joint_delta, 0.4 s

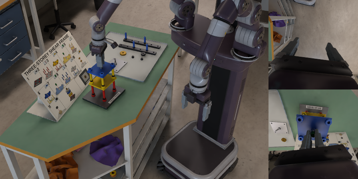R joints 23 38 18 85 0 40 38, 475 -362 996, 1 0 -100, 87 49 1, 16. L joints 4 29 12 101 0 38 -4, 461 215 1034, 0 0 -100, 0 100 0, 94. Torso joints 792. Base. Camera 1354 778 2031, -53 -55 -65, -70 71 -2

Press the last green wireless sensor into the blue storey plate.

R501489500507503504497485 L500496500503500499499500 B500500500
